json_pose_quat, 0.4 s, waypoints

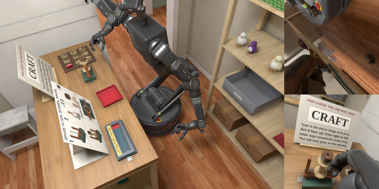R 382 -65 1029, 29 21 -93, 86 -49 16, 39, tips 15 20 124, 24 76 126, 6 72 126, -10 40 66, -21 39 59. L 115 495 438, 94 21 -27, -10 93 37, 52, tips 15 -1 125, 15 -92 126, 6 -44 74, -10 -41 66, -21 -39 59. Base. Camera 630 1116 1852, -27 -60 -75, -87 49 -8
{"right": {"position": [0.382, -0.065, 1.029], "rotation": [0.013, -0.843, -0.506, -0.182], "gripper": 0.039, "thumb": [0.015, 0.020, 0.124], "index": [0.024, 0.076, 0.126], "middle": [0.006, 0.072, 0.126], "ring": [-0.010, 0.040, 0.066], "little": [-0.021, 0.039, 0.059]}, "left": {"position": [0.115, 0.495, 0.438], "rotation": [0.576, 0.067, 0.794, 0.182], "gripper": 0.052, "thumb": [0.015, -0.001, 0.125], "index": [0.015, -0.092, 0.126], "middle": [0.006, -0.044, 0.074], "ring": [-0.010, -0.041, 0.066], "little": [-0.021, -0.039, 0.059]}, "base": [0.000, 0.000, 0.000]}

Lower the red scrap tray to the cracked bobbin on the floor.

{"right": {"position": [0.383, 0.020, 0.974], "rotation": [0.071, -0.788, -0.586, -0.172], "gripper": 0.032, "thumb": [0.015, 0.022, 0.125], "index": [0.024, 0.072, 0.126], "middle": [0.006, 0.072, 0.125]}, "left": {"position": [0.115, 0.494, 0.438], "middle": [0.006, -0.043, 0.074], "little": [-0.021, -0.039, 0.060]}}
